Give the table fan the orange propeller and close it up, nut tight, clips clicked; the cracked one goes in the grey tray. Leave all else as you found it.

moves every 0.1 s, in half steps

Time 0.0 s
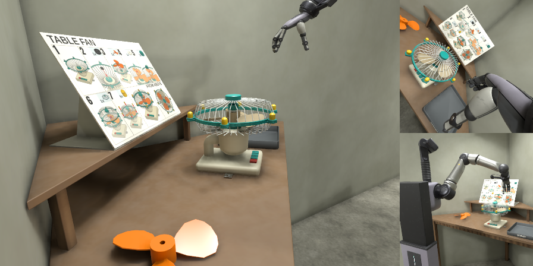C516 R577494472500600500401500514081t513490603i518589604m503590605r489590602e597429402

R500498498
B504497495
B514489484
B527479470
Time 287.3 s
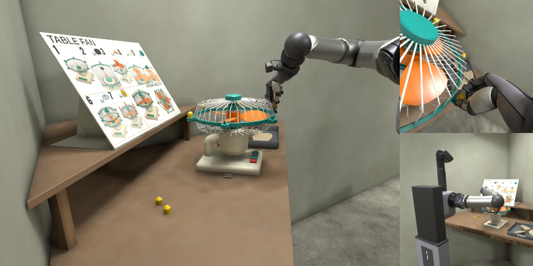C516 R558538452500600499478501598007t512530604i520549605m505549605r491536546e630501465

hold
R500500498t501511496i498493497m500496498
Rt500504499i499498499m500499499
Rt500499500i500501500m500501500
R500494498t500498500i500502500m500502500
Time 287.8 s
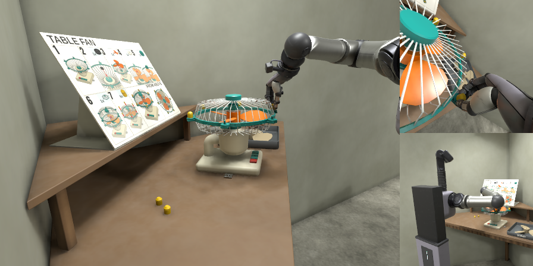C516 R558539452500600499478501598009t512529604i520551605m505550605r491536546e630501465

R500478498t500497500i500503500m500503500
R498464500t500496500i500504500m500504500
R496466513t501496500i500504500m500505500r500499504
R494480525t501496500r500497505
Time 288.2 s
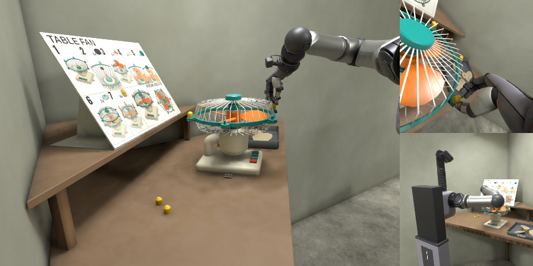C516 R558534453500600499478501598017t512525604i520555605m505554605r491536547e630500465

R494502527r500498506
R495518519r500499505
R497526509m501501500
R498526502r500500502
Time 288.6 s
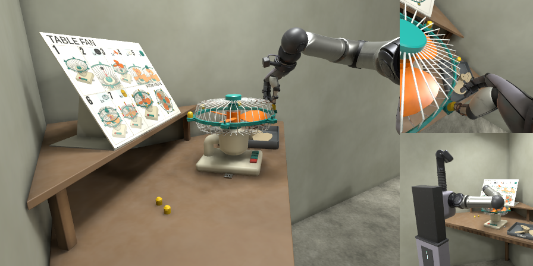C516 R557535457500600499478501598022t513521604i520556605m505556605r491534554e631502465

R500530500
R498534502t500501501m500500501r500500501
R498536502
hold
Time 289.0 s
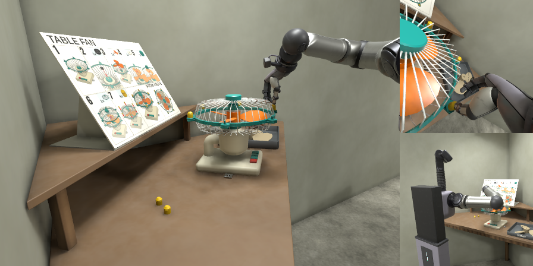C516 R557535456499600499478501598021t512523603i520556605m505557605r491534555e631503465

hold
hold
R497506505501498496500t500496502i500502500m500501499
R494474501501494496500t501496502
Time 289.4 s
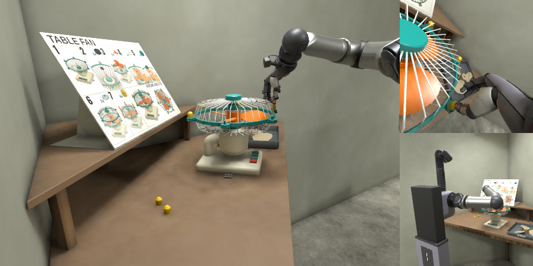C516 R557535456499600498478502597021t512524604i520557605m505557605r491534555e631503465

R477442483504490497500t501495502m500501500
R457416458504484499500
R437416431504482501500t500500499
R419434417502480500500
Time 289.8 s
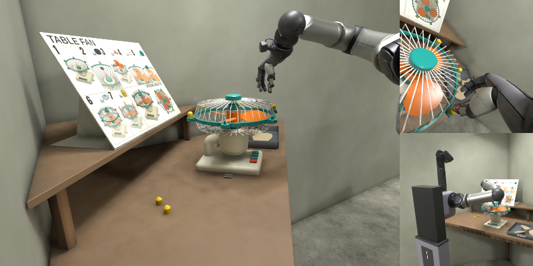C516 R550523450500600500469500595026t513519605i520558605m505558605r491534555e625491464

R408458411500480500500t499501499e404390468
R403474406498478500500e397408461
R402488402498478500500e394426455
R402498402498478502500e393440448
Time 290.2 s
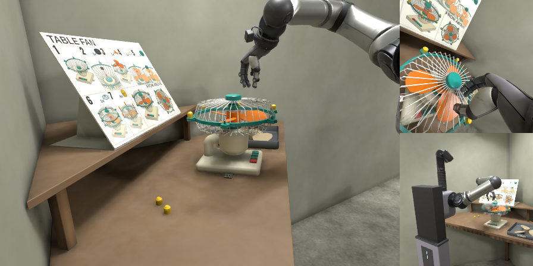C516 R534519434501600500458501591026t512520604i520558605m505558605r491534555e608473458

R402506402500480502500e394454443
R402514404500480502500e396468439
R403520406500478500500e397480437
R403528406498478500500e399492436
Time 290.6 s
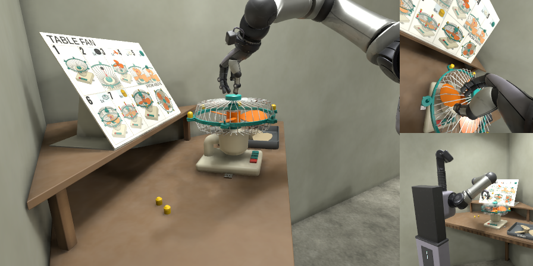C516 R517522418501600500447501585026t512520604i520558605m505558605r491534555e590466447

R405534407498478502500e403502434
R407542407498480502500e407514433
R409548409500480502500e411522431
R410556413500480502500e414532430
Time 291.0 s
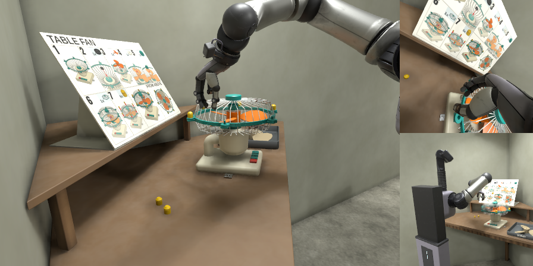C516 R502529403501600500437501578026t512520604i520558605m505558605r491534555e573467436

R412564416500478502500e420540429
R417572420500478502500e427548430
R422580425500478502500e433556433
R429588430500480502500e440564436
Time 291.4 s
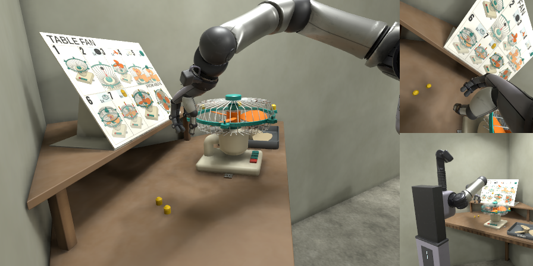C516 R488541389501600500428501569026t512520604i520558605m505558605r491534555e560475423

R436600439500480502500
R443608446498480502500
R455616458500478502500
R465616469500480502500e473580466
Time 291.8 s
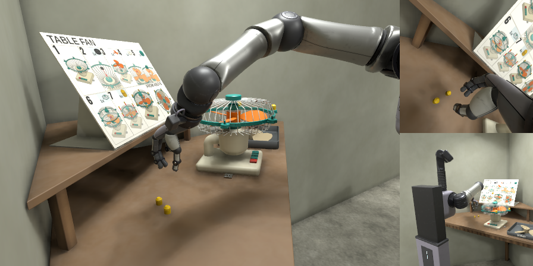C516 R478560380501600499420501560026t512520604i520558605m505558605r491534555e552487413

R479602483500482502500
R489582494500488502500
R496560499500492502500
R500544500
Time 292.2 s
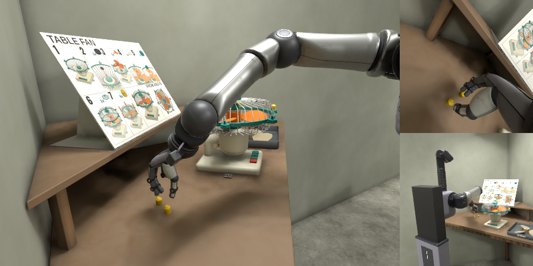C516 R476574378501600500416501554026t512520604i520558605m505558605r491534555e549497410

hold
R502512500500498500500
hold
hold
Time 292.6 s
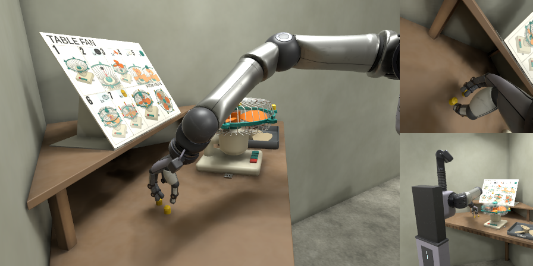C516 R476576378501600500416501553026t512520604i520558605m505558605r491534555e549499409

R500498500
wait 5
R502498500
hold
hold
R502498500
hold
hold
R502514498
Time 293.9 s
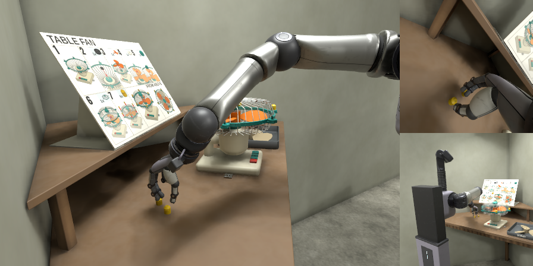C516 R476576378501600500416501554026t512520604i520558605m505558605r491534555e549499409

R504530497
R504540497
R504536497
R502522498
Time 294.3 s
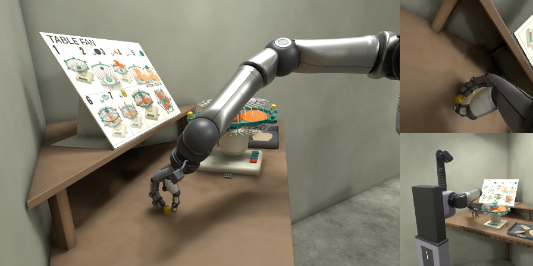C516 R476582378501600500416501554026t512520604i520558605m505558605r491534555e549502408

hold
hold
R502500500
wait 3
Rt500504500i500497500m500496500
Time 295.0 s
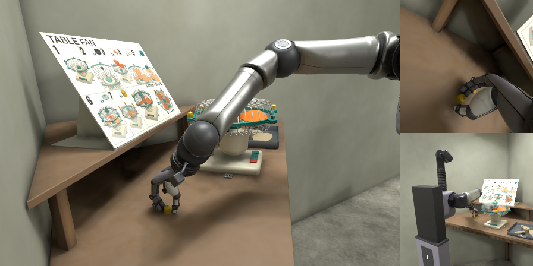C516 R476583378501600500416501554025t512520604i520558605m505558605r491534555e548503408

Rt500510500i500490500m500495500
Rm500495500
Rt500504500i500495500m500495500
Rm500499500
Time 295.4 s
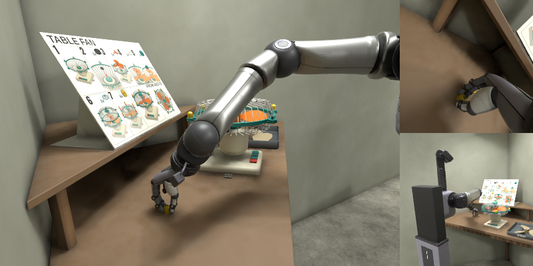C516 R476583378501600500416501554011t512527605i520550605m505552606r491534555e548503408

Rt501506498i499497499m500497499r500500499
Rt502513495i498494498m500495497r500500497
Rt502516494i498492497m500493496
hold
